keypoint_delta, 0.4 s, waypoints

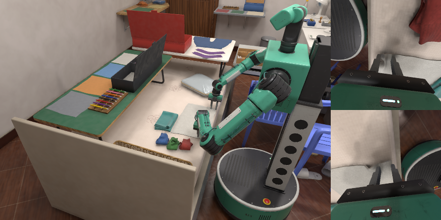R 413 1126 1652, -5 99 -14, 93 0 -36, 30. L 260 1125 1289, 5 99 13, -93 0 36, 30. Base. Camera 1150, 0 57 82, 100 0 0

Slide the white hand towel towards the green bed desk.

R500506500500499501500499501 L500506500
